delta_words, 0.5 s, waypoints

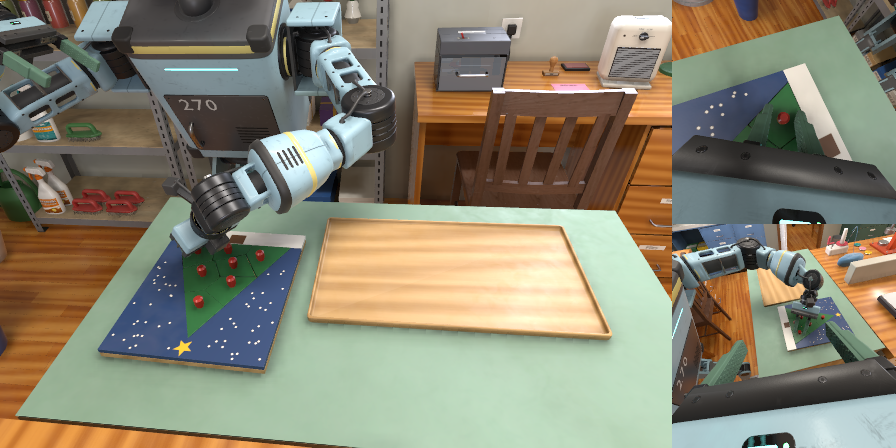R -476 250 788, 82 51 -26, -22 -13 -97, 110. L -293 552 667, -47 77 43, 67 0 74, 32. Base. Camera 593, -3 61 79, 100 4 0

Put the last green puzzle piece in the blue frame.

R right 0 L right 8 up 68 away 14 ccw 1 B500500500
